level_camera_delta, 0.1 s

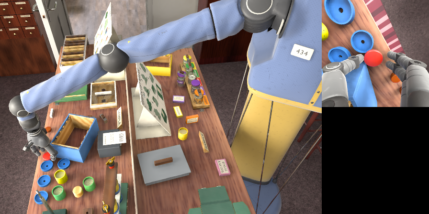R -573 1149 788, -1 100 1, -89 -1 46, 62, tips 0 -43 177, 15 41 178, -15 41 178. Base. Camera 1956, 0 72 70, 100 0 0

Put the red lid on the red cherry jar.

R497504502500500500500i500500500m500500500
